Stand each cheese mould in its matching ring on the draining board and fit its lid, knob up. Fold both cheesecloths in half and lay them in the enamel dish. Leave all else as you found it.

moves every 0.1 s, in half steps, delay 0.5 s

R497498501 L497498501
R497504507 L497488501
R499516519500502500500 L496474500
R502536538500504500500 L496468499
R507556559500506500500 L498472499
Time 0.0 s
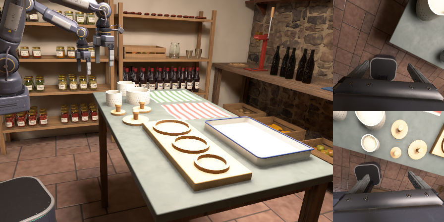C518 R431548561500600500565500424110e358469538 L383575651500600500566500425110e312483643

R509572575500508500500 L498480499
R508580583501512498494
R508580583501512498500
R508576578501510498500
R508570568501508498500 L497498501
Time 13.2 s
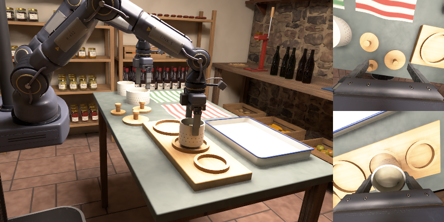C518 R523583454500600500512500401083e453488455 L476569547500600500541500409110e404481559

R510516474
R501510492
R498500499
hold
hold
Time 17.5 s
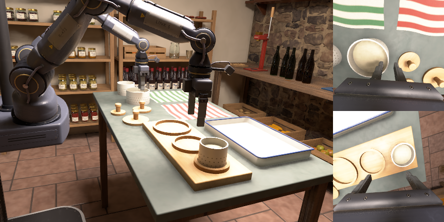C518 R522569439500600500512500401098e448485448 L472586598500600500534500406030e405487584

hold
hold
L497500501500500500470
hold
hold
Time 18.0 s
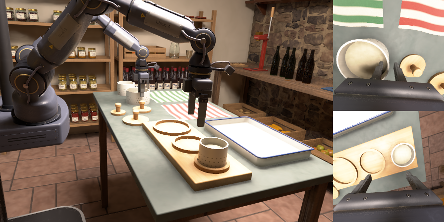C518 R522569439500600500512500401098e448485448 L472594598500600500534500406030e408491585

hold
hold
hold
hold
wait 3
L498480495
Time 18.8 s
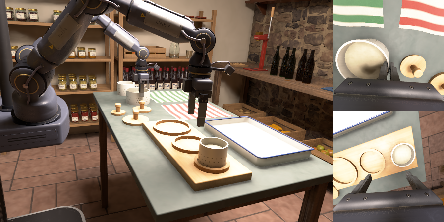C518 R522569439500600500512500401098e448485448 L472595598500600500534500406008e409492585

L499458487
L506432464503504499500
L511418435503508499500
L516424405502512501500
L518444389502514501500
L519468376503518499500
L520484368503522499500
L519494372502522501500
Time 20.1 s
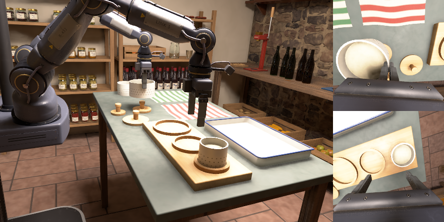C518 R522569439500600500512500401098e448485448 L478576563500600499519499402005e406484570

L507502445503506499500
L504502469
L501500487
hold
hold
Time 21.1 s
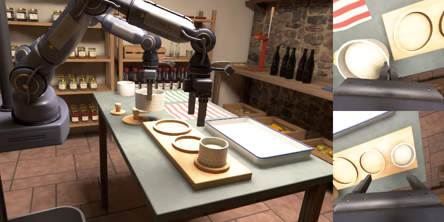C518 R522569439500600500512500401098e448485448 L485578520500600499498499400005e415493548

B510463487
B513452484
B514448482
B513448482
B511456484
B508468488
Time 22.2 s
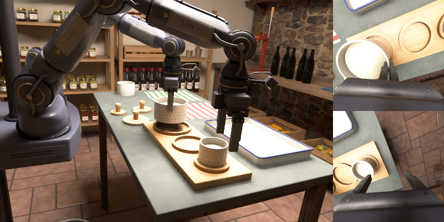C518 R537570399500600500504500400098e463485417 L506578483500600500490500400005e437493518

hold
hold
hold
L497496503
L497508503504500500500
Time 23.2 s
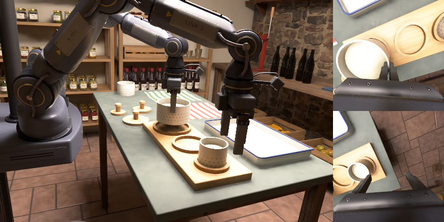C518 R538569397500600500504500400098e465485413 L508578482500600500490500401005e440493514

L497510503
hold
L497500501502500501500
hold
hold
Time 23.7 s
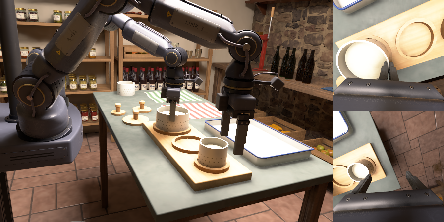C518 R538569397500600500504500400098e465485413 L508586482500600500490500401005e442496513

hold
L495482502
L497462503
L494444510
L489440522500498500500
L477454547500496500500
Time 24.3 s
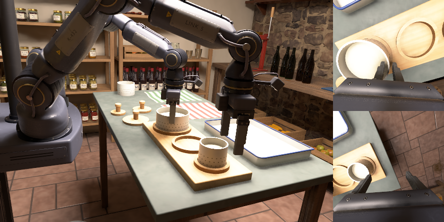C518 R538569397500600500504500400098e465485413 L508588482500600501490501401022e443497513

L467474577500492500508
L458490601500490500500
L452496615500488500500
L451498618500486500500
L450498620500484500500
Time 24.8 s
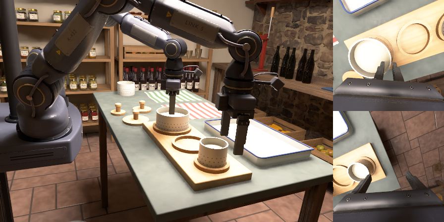C518 R538569397500600500504500400098e465485413 L507578484500600501490501400022e440492515

L450498620499484502500
L450498620499484502500
L449500622500482500500
L450500620500482500500
L450498620502480501500
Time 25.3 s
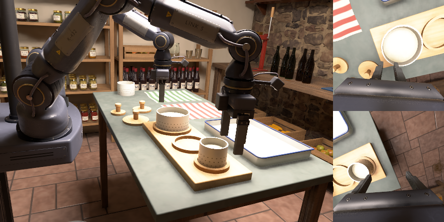C518 R538569397500600500504500400098e465485413 L496574511501600501500501400030e429480532

L451498618502480501500
L451500618500480500500
L450500620500478500500
L451500618500478500500
L450498620500480500500
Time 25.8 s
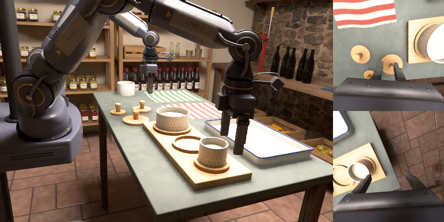C518 R538569397500600500504500400098e465485413 L484575544500600500516500401030e417474548

L450498620500480500500
L450498620500478500500
L451500618500480500500
L449500622502480501500
L451500618502482501500
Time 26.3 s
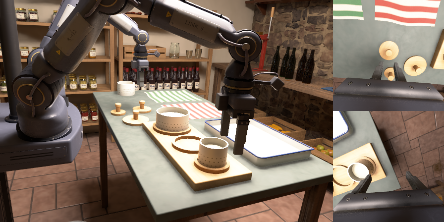C518 R538569397500600500504500400098e465485413 L471575576500600500535500406030e407473559

L450500620500482500500
L450500620500482500500
L450500620500482500500
L452500616501486498500
L451500618503486499500
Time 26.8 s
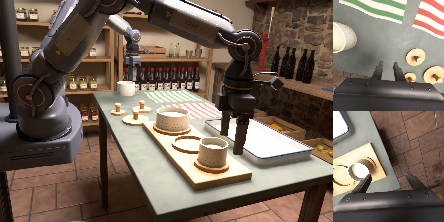C518 R538569397500600500504500400098e465485413 L458575609500600500552500415030e404476569

L455502607502488501500
L460508594500490500500
L469524572
L478538549503496499500
L487536527
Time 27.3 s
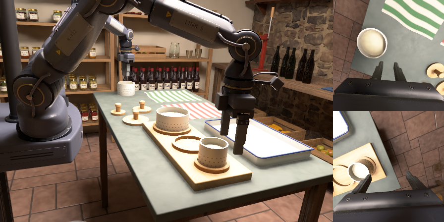C518 R538569397500600500504500400098e465485413 L445575642500600499565499424030e405486582

L495524513
L496512505
hold
L499498497
hold
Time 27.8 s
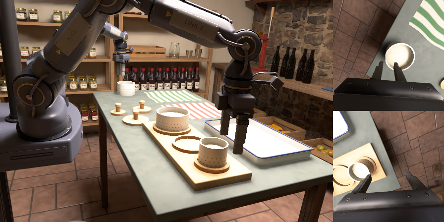C518 R538569397500600500504500400098e465485413 L436580665500600499571499430030e406501595

hold
hold
L499498497
L501498496
hold
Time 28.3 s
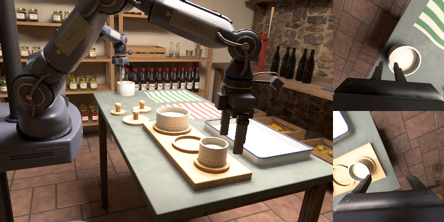C518 R538569397500600500504500400098e465485413 L436584666501600500571500430030e406504597

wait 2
L498512499
L498528499
L498538499
L498540499
L498534499
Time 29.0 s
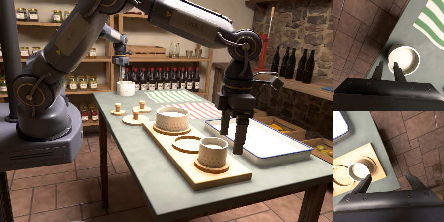C518 R538569397500600500504500400098e465485413 L436584666500600500571500430030e406504596

L498524499
L498510499
L498502499
hold
L499498497500500500470
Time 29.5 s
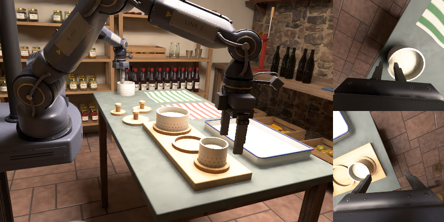C518 R538569397500600500504500400098e465485413 L436591666500600500571500430030e407507598

hold
hold
L498498499
hold
hold
hold
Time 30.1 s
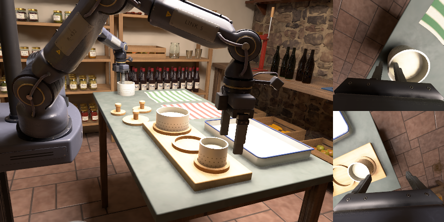C518 R538569397500600500504500400098e465485413 L436595666500600500571500430030e407508599

hold
L500480496
L503460488
L513448467
L524448441498502499500
L537456412498504499500
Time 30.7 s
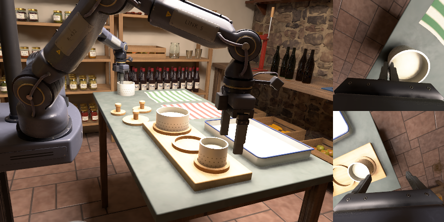C518 R538569397500600500504500400098e465485413 L436595666500600500572500430005e407508599

L547466387499506497500
L552472374499506497500
L551472376498506499500e506444436
L551472376496508499500
L551474376496508499500
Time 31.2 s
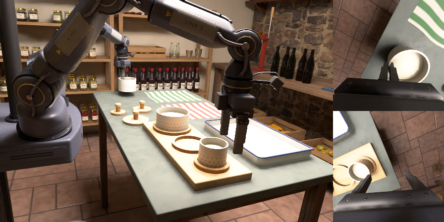C518 R538569397500600500504500400098e465485413 L440585658500600500571501429005e407500593

L551474376498508499500
L551472376498508499500
L552472374498510499500
L551474376498510499500
L551474376498510499500
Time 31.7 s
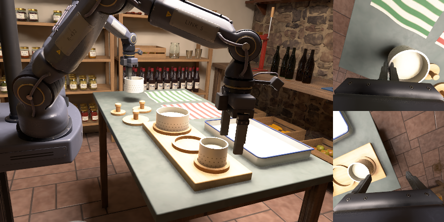C518 R538569397500600500504500400098e465485413 L453579628500600501567500425005e408482576

L554474375496510499500
L551474378496510499500
L551474376499510497500
L550474380499510497500
L550474380498510499500
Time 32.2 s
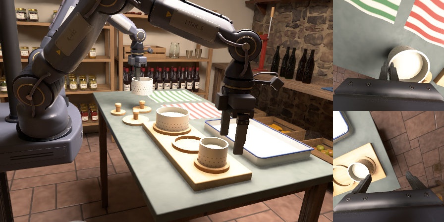C518 R538569397500600500504500400098e465485413 L468573591500600501560501420005e407474562

L551474376498510499500
L552476374498510499500
L550484380498510499500
L552490381496510499500
L552494379497508497500
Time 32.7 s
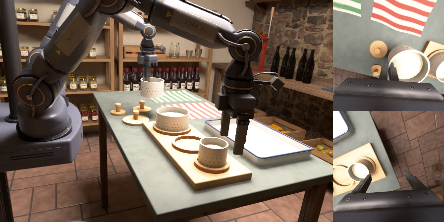C518 R538569397500600500504500400098e465485413 L482566558500600501552500414005e411472551

L551496378499508497500
L549498375498508499500
L551498378498508499500
L552498379496508499500
L548502384497506497500
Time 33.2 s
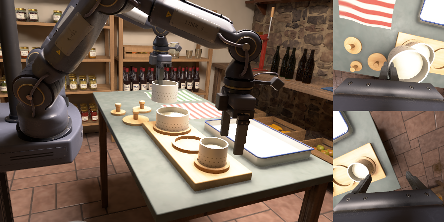C518 R538569397500600500504500400098e465485413 L495563527499600500544501410005e423475536

L541520402499504497500
L533540416499504497500
L525558441
L519562458496502499500
L511548478
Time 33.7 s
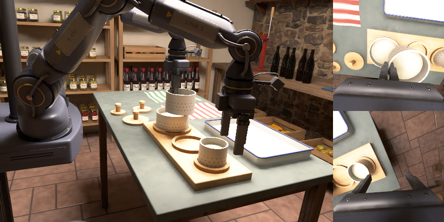C518 R538569397500600500504500400098e465485413 L511563490499600500537500407005e437488518

L504528491
L499510497
hold
hold
hold
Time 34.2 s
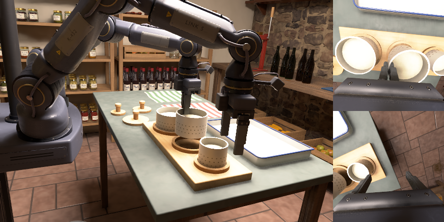C518 R538569397500600500504500400098e465485413 L518577472500600500535500406005e446507504

hold
hold
L497494503
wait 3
L497508501497500497500
L497520503
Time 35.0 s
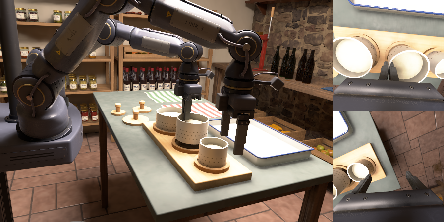C518 R538569397500600500504500400098e465485413 L519580471500600500535500406005e447510503

L497530503
L497536501500502500517
L496524500
L497504501498500499500
hold
hold
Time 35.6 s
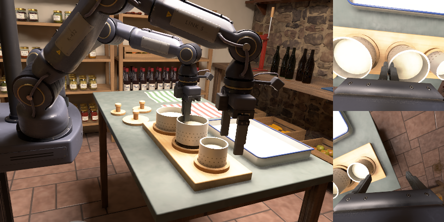C518 R538569397500600500504500400098e465485413 L519583471501600499535499406005e447509503

hold
hold
hold
L497478501
L495456502
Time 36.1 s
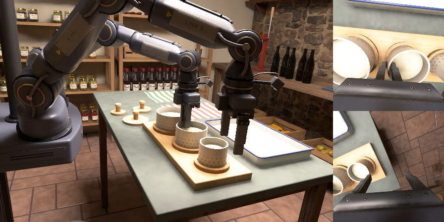C518 R538569397500600500504500400098e465485413 L519588471501600499534499406022e448511503

L490442509
L480440522500502500500
L462454547500504500500
L439476573500506500528
L423490592500508500500
L416496602502510501500
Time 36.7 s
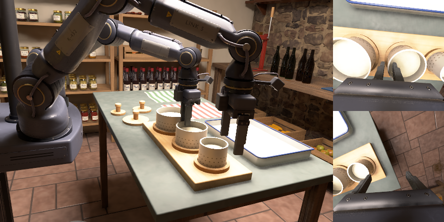C518 R538569397500600500504500400098e465485413 L519583471501600499534499406022e447509503

L412500607501512503500
L413502605501514503500
L411506605501514503500e441452563
L414514603501512503500e443462557
L414524602502510501500
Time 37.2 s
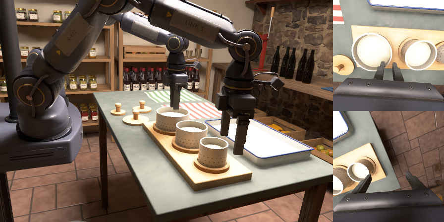C518 R538569397500600500504500400098e465485413 L507574486501600499530498405022e437489515

L422532594500510500500
L438542574499508502500
L459548550
L476542529502502501500
L487530512
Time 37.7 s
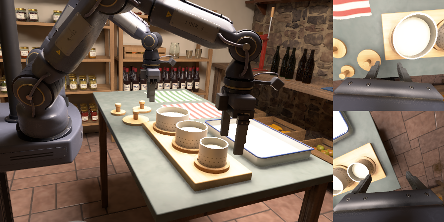C518 R538569397500600500504500400098e465485413 L484576515501600499518499402050e421474534

L493516506
hold
hold
hold
hold
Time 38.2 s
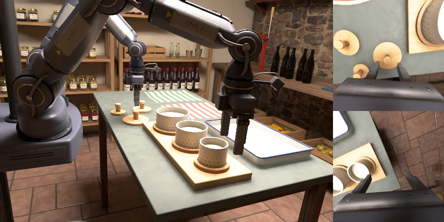C518 R538569397500600500504500400098e465485413 L470587532500600499512499401050e416472543

hold
L498500499
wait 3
L497514501
L499528502
L499540502
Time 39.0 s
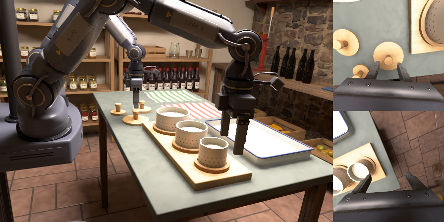C518 R538569397500600500504500400098e465485413 L470589533500600500512500401050e417473543

L497540501
L497534501
L497524501
L497512501
hold
hold
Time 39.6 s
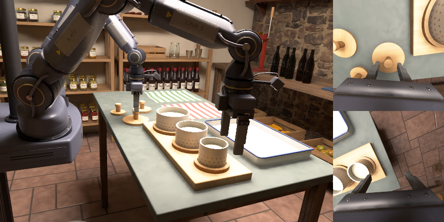C518 R538569397500600500504500400098e465485413 L470594533500600500512500401050e421475542

L497498501500500500460
L497498501500500500460
L499498502500500500460
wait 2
L497500501500500500464
hold
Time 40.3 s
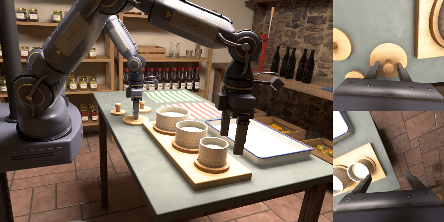C518 R538569397500600500504500400098e465485413 L470600533500600500512500401050e425478542

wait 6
L499480497
L505456493
L523426481501502498500
L539404466500506500500
L554396450500508500500
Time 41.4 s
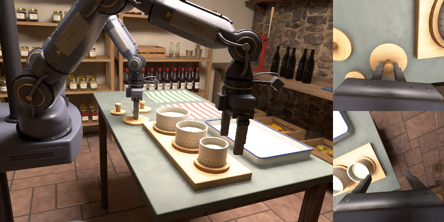C518 R538569397500600500504500400098e465485413 L470600533500600500512500401028e425478542

L564402442498510499500
L573422434498514499500
L580444428500518500500
L587462423500518500500
L584478424501516498500
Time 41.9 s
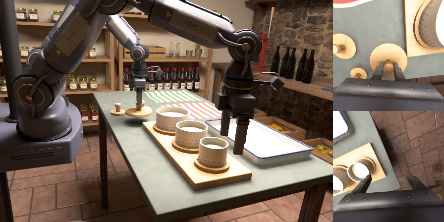C518 R538569397500600500504500400098e465485413 L475586529500600500511500401028e419474541

L571498436499512497500
L553516452499508497500
L534524473
L516520487
L504510495
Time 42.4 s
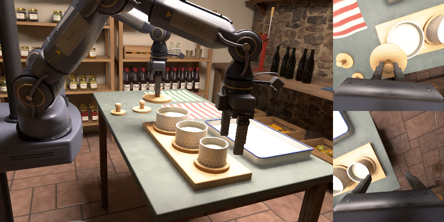C518 R538569397500600500504500400098e465485413 L496567510499600500497500400028e427478532

L500502500
hold
L497498503500502500500
hold
L497498501500500500500
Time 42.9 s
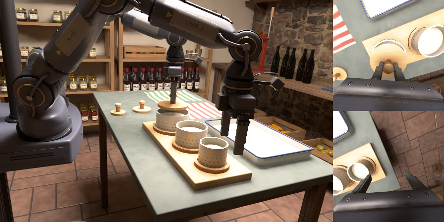C518 R538569397500600500504500400098e465485413 L509571498500600500490500400028e438488523

L497500501
L499508502
L499520502
L499534502
L497538501
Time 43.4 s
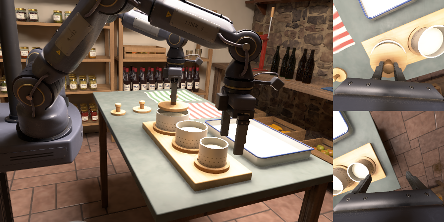C518 R538569397500600500504500400098e465485413 L509571498500600500490500401028e438489523

L497534501
L497524501500500500516
L497512501
hold
L497502501
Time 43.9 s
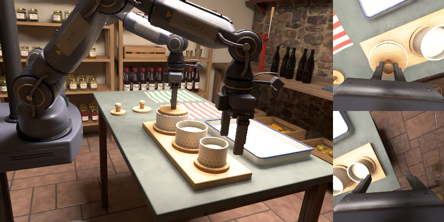C518 R538569397500600500504500400098e465485413 L510576498500600500490500401028e440490523

hold
hold
hold
hold
L497480501
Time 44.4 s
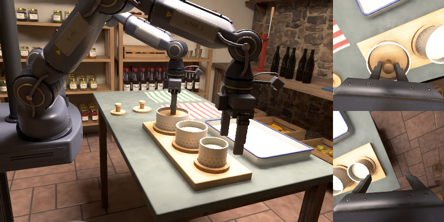C518 R538569397500600500504500400098e465485413 L510581498500600500490500400043e441492523

L497460503
L493442508
L488438519501498498500
L479454543501494496500
L466476568500492494506
L457496593500486489500
L450510609501482486500
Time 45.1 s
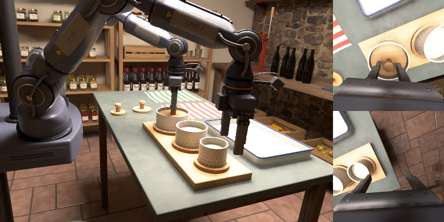C518 R538569397500600500504500400098e465485413 L510578498500600500490500400044e440491523

L447518617502480484500
L448520615503478482500
L449522613503476482500
L448524615503476482500
L449522613502478484500
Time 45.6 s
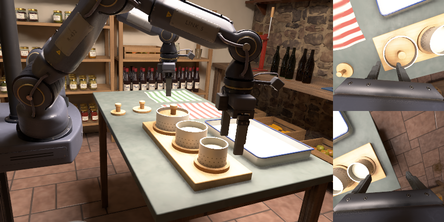C518 R538569397500600500504500400098e465485413 L503568512505600500497501400044e430480532

L449522613502480484500
L450524609503482486500
L452528599503484488500
L463538576501490492500
L476544551501494496500
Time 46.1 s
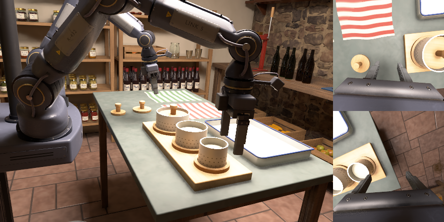C518 R538569397500600500504500400098e465485413 L491574540520598505516501401050e414471545

L484540528
L490528513
L496512505501500498500
L498502499
hold
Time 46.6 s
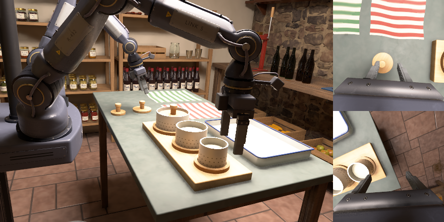C518 R538569397500600500504500400098e465485413 L479581569531594510532500405050e406470555

hold
L500514500
L500528500
L497538501
L497540501
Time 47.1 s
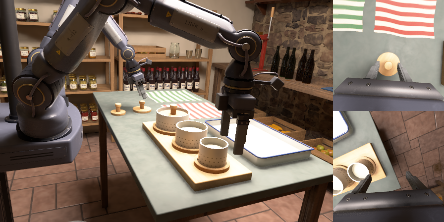C518 R538569397500600500504500400098e465485413 L476589574533594512534500406050e409473557

L497534501
L497524501
L497512501
hold
hold
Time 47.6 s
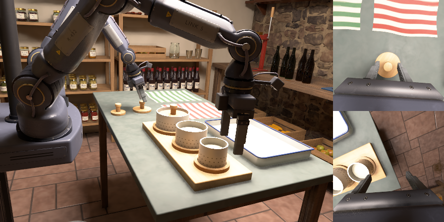C518 R538569397500600500504500400098e465485413 L477593574533594512534500406050e414475557

L498498499500500500460
L498498499500500500460
L497498501500500500460
L497500501
L498500499498500499460
L498500499498500499468
L498500499500500500500
